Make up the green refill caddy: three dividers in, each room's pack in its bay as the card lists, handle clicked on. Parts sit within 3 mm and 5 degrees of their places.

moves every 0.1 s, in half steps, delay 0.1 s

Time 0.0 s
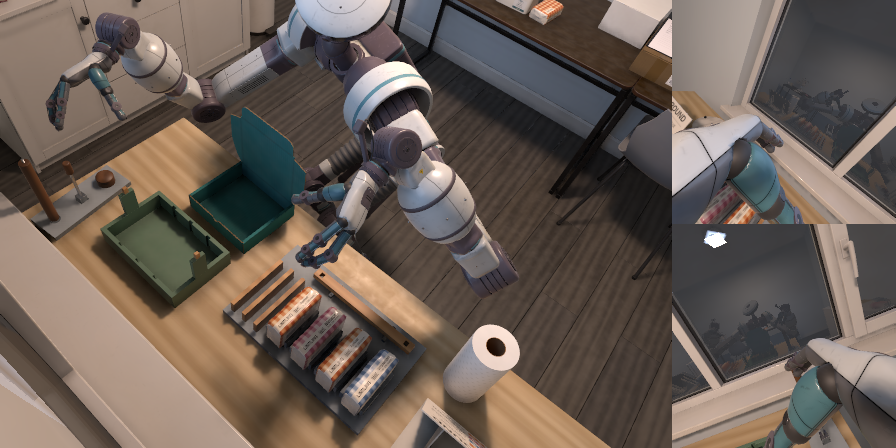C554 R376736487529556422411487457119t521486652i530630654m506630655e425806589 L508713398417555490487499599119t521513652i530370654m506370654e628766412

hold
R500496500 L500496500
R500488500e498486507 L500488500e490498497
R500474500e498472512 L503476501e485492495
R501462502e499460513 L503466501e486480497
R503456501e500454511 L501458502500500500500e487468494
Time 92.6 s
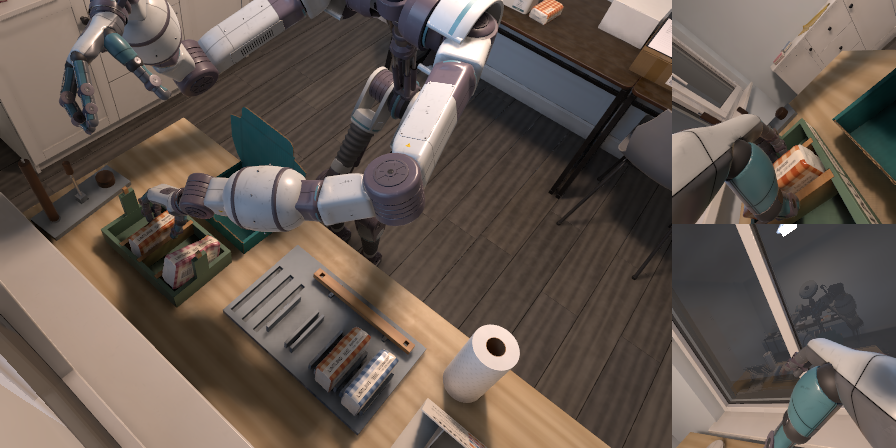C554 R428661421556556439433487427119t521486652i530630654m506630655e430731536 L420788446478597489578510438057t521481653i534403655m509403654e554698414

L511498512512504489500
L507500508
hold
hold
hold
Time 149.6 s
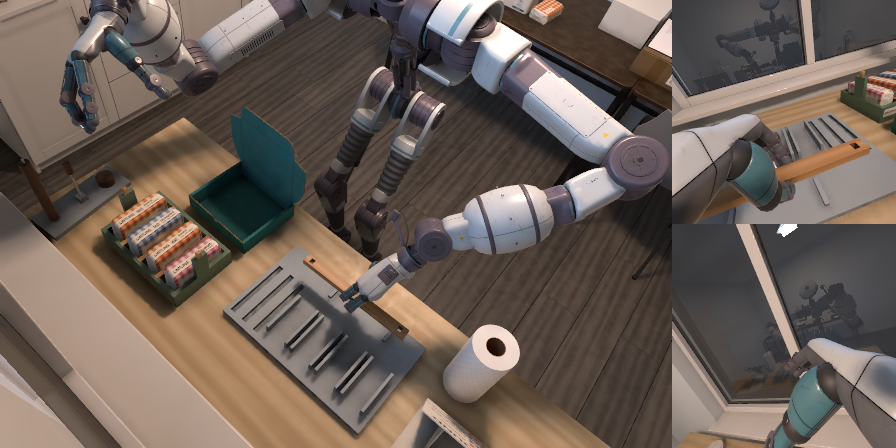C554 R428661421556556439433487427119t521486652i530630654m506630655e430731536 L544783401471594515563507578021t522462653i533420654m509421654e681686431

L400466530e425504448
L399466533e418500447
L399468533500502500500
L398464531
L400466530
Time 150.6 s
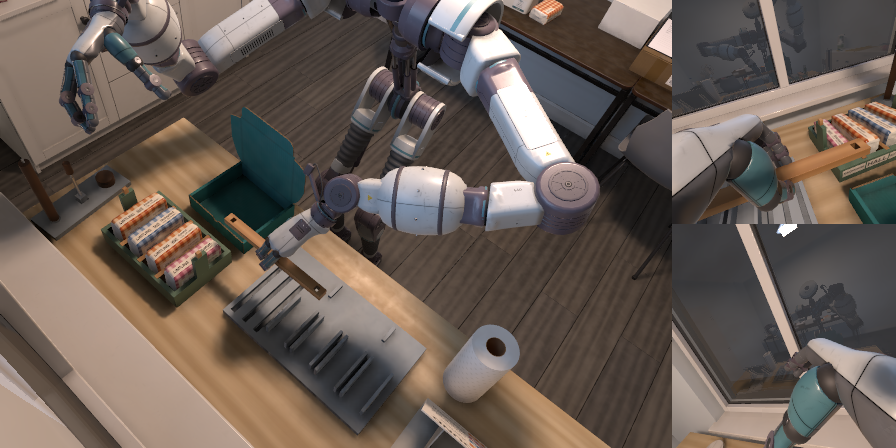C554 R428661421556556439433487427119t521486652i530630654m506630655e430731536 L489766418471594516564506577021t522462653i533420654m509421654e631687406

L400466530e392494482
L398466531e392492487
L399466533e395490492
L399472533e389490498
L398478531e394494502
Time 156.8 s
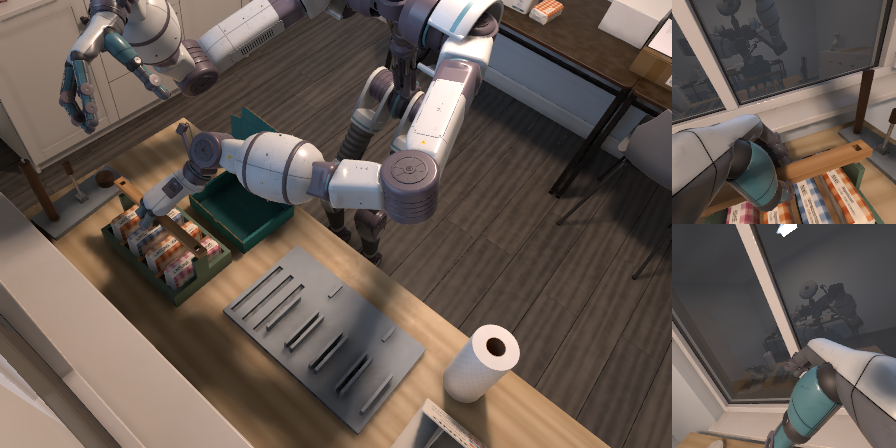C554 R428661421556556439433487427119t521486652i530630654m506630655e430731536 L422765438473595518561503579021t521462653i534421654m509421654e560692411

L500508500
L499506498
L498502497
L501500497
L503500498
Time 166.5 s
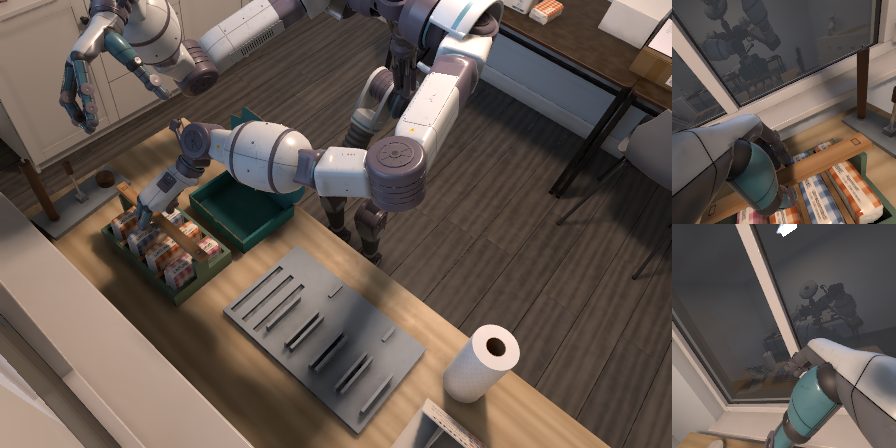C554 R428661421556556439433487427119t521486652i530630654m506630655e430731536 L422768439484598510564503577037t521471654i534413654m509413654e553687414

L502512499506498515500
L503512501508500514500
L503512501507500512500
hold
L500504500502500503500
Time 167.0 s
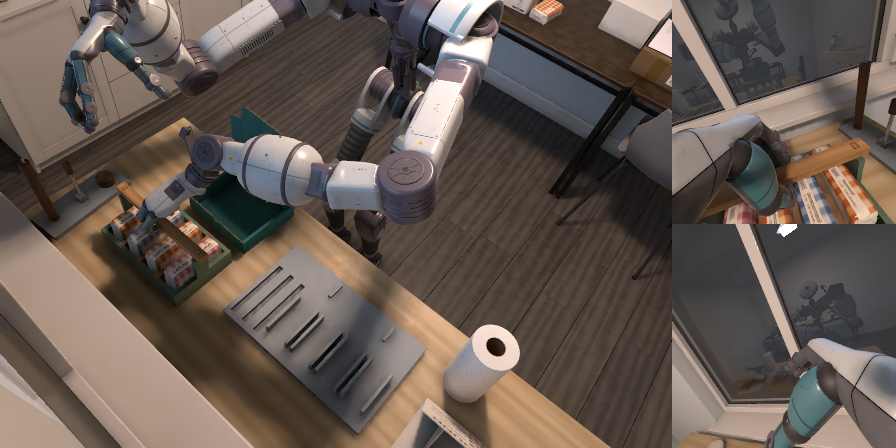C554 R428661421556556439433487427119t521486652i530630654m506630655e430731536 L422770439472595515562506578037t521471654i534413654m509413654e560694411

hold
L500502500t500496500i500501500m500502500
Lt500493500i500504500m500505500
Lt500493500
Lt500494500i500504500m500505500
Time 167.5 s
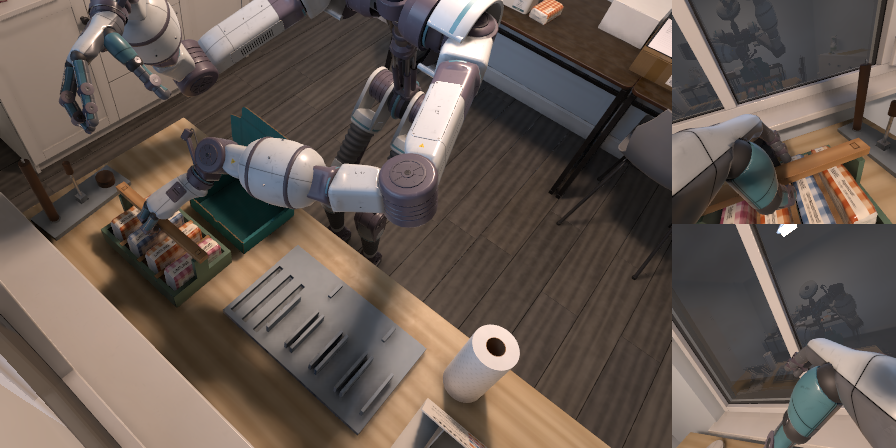C554 R428661421556556439433487427119t521486652i530630654m506630655e430731536 L422771439471594516562506578032t521467654i534415654m509415654e560695411

L500500500t500495500i500505500m500500499
Lt500495500i500499500m500499500
Lt500500499i500501500m500501500
Lt501494498i499504499m500505499
Lt501487496i499509498m500509498
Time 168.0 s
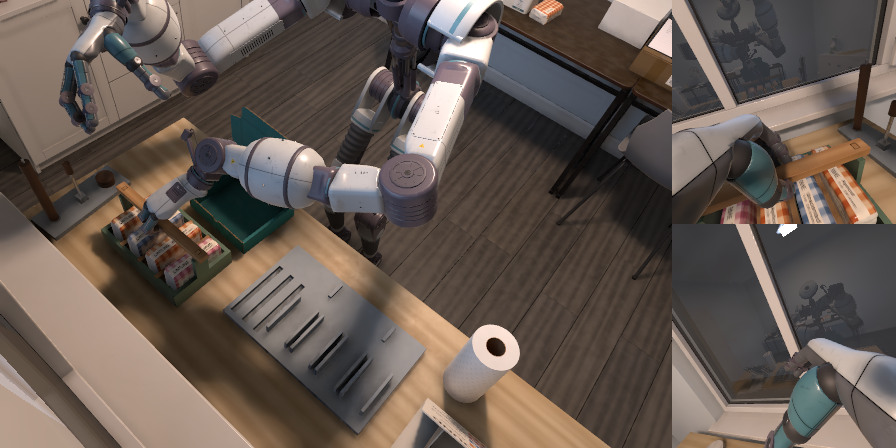C554 R428661421556556439433487427119t521486652i530630654m506630655e430731536 L422771439471594516562506578024t521461654i534417655m509416655e560695411

Lt502482494i499511497m499510496
hold
L501496502t502483495
L500492500
L500490500
L500488500
hold
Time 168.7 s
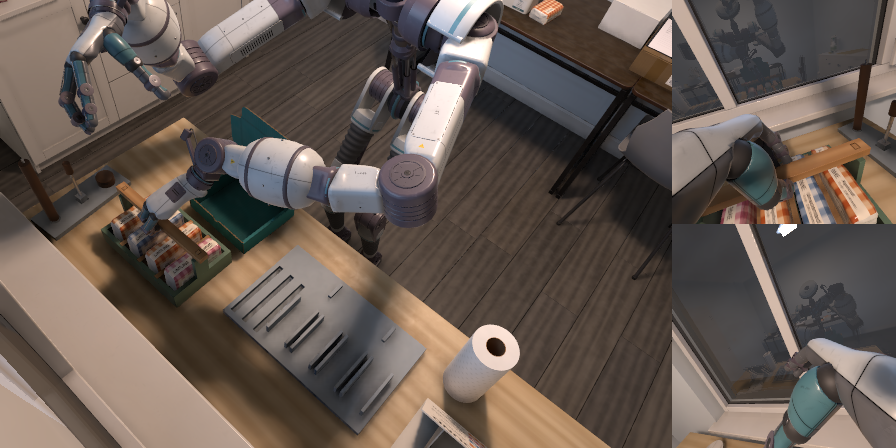C554 R428661421556556439433487427119t521486652i530630654m506630655e430731536 L422770438471594516562506578021t521460653i534419654m509418654e560695411

L501488502
hold
hold
hold
L503496501t502487496i499507498m500507498
L503500501t501495499i500502499m500502499e500494500
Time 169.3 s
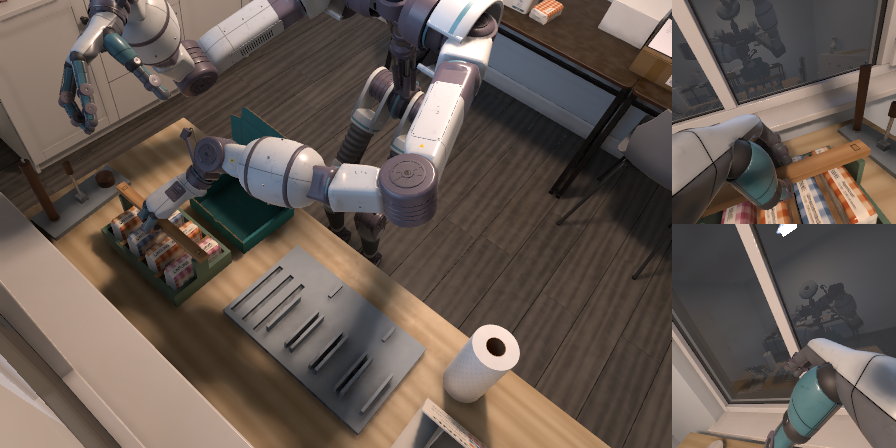C554 R428661421556556439433487427119t521486652i530630654m506630655e430731536 L422770438471594516562506578021t521460653i534419654m509419654e560694411

Lt500501500i500499500m500499500
hold
Lt500501500i500499500m500499500
Lt500501500
Lt500503500i500497500m500497500
L500502500t500509500i500493500m500493500
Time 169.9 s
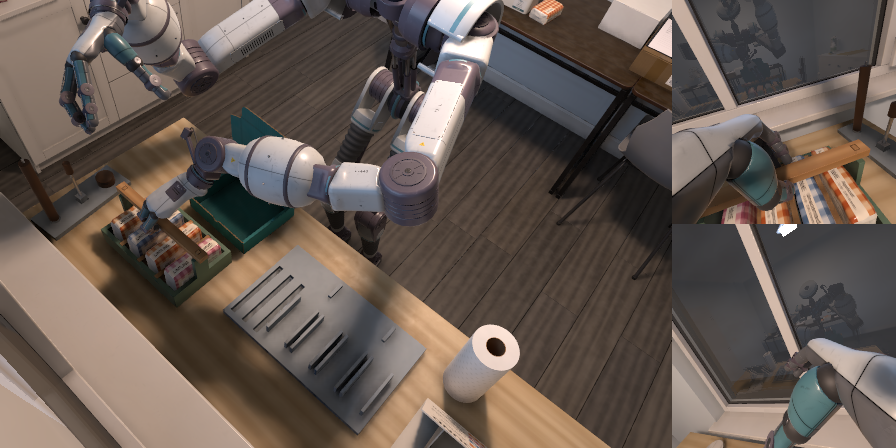C554 R428661421556556439433487427119t521486652i530630654m506630655e430731536 L422770439471594516562506578025t521462653i534417655m509416655e560693411

L500502500t501512500i499490500m500490500
Lt501513500i499489500m500489500
Lt501512500i500490500m500489500
Lt500509500i500494500m500494500
Li500498500m500498500
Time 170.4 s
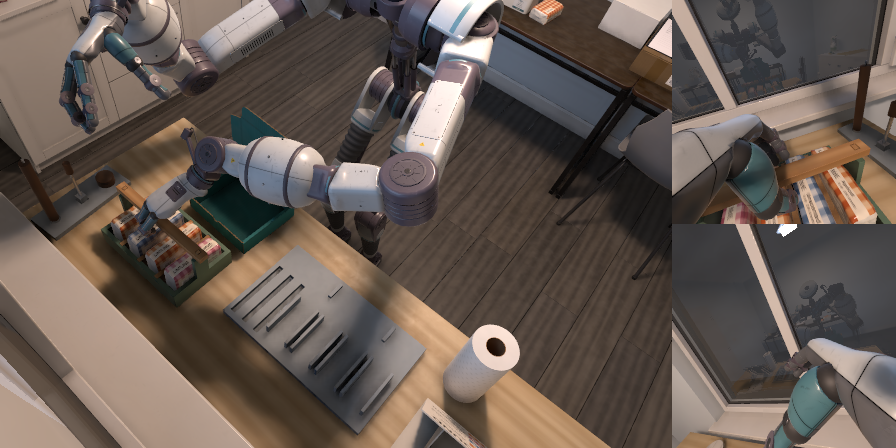C554 R428661421556556439433487427119t521486652i530630654m506630655e430731536 L422770439471594516562506578053t521477653i533404655m509403655e560694411

Lm500501500
hold
L500496500
L500478500
L501456502498498501500
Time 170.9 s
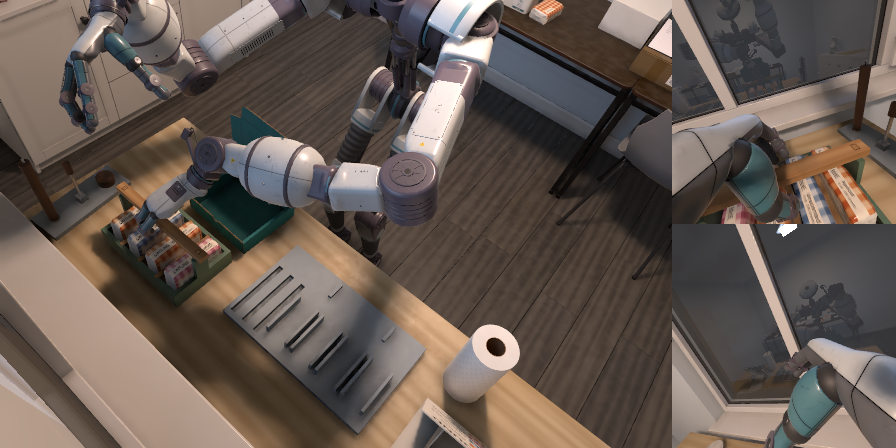C554 R428661421556556439433487427119t521486652i530630654m506630655e430731536 L422770439471594516562506578061t521482653i534401655m509401655e560694411

L509436511494498501500e506462494
L518428524488498502500e503456494
L532424542480496504500e501454497
L546426557472492507500e494458501
L549424564467492507500e482456505
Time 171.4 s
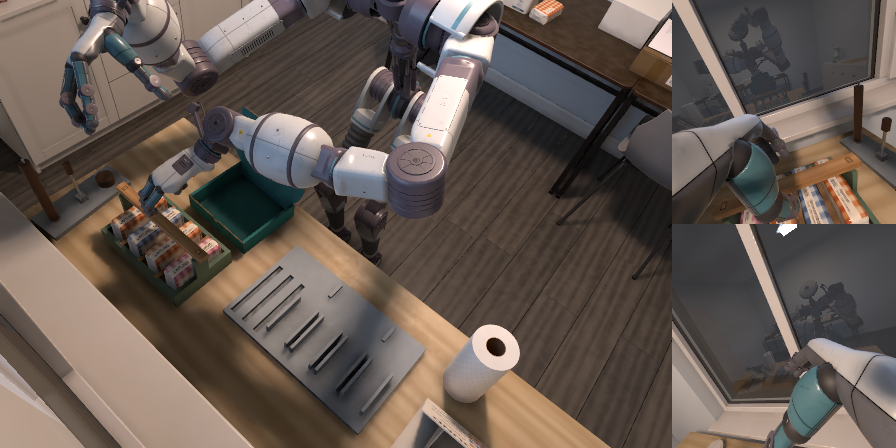C554 R428661421556556439433487427119t521486652i530630654m506630655e430731536 L427753444468595505560517578061t521482653i534402655m509401655e561685410

L548436562469492506500e474462510
L537450550475494505500e474468510
L526460534481496504500
L515484519
hold
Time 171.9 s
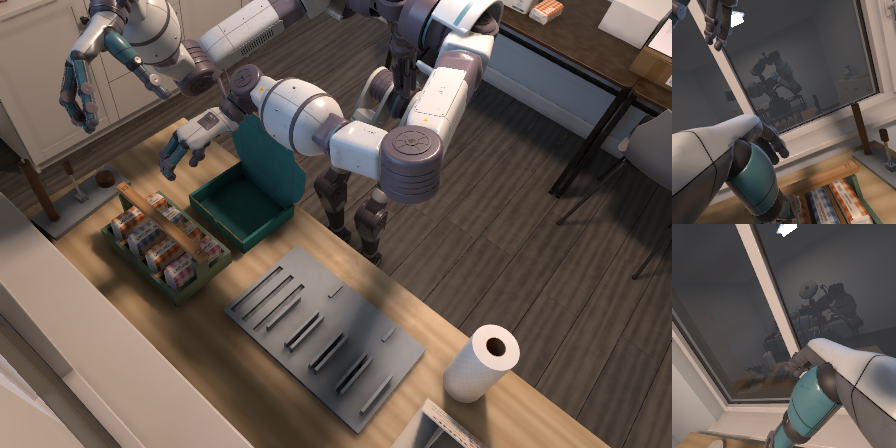C554 R428661421556556439433487427119t521486652i530630654m506630655e430731536 L437738456463591482554537576061t521482653i534402655m509401655e557676412

L500500500499498498500
hold
hold
hold
hold
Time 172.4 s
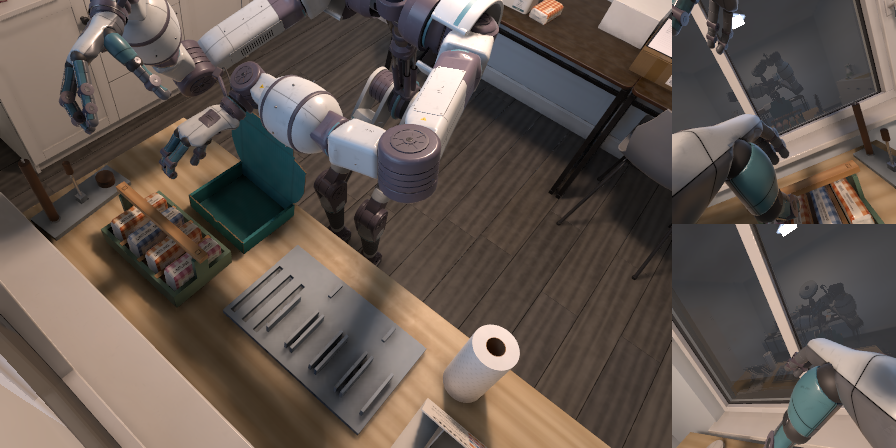C554 R428661421556556439433487427119t521486652i530630654m506630655e430731536 L437738456464591481554537576061t521482653i534402655m509401655e556676412

hold
hold
hold
hold
hold
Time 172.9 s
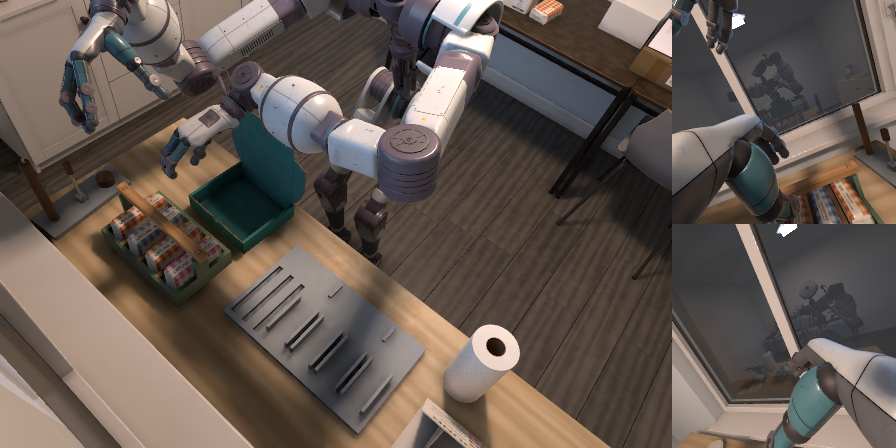C554 R428661421556556439433487427119t521486652i530630654m506630655e430731536 L437738456464591481554537576061t521482653i534402655m509401655e556676412

hold
hold
hold
hold
hold
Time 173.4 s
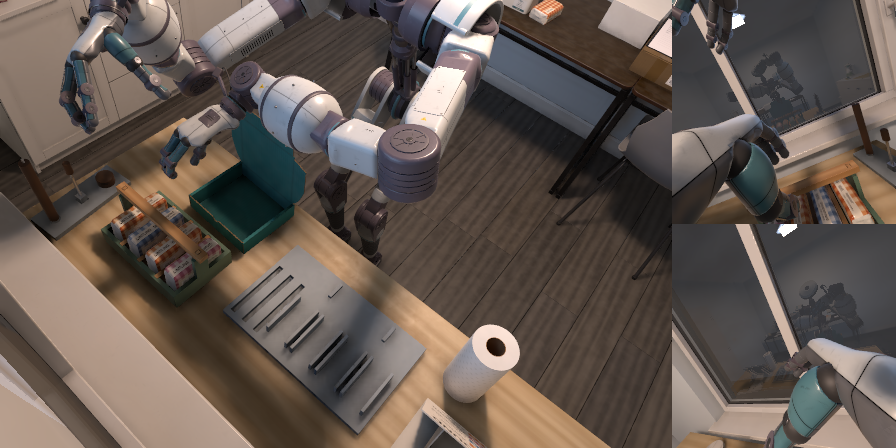C554 R428661421556556439433487427119t521486652i530630654m506630655e430731536 L437738456464591481554537576061t521482653i534402655m509401655e556676412

done
